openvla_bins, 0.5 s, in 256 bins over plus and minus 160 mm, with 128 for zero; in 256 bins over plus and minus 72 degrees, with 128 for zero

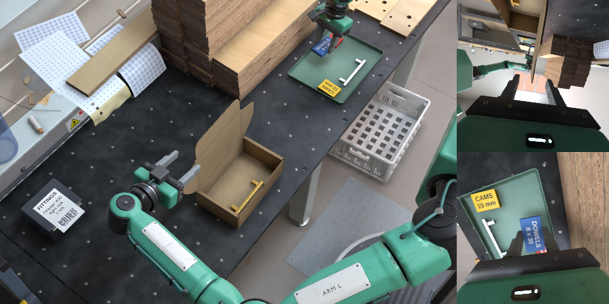R 298 -332 1856, -12 63 76, -71 -59 38, 41. L -104 26 1420, 58 -52 63, -81 -49 34, 56. Base. Camera 2308, -2 -54 -84

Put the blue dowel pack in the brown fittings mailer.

107 157 78 128 137 143 90 128 128 128 128 128 128 130 128 128 128
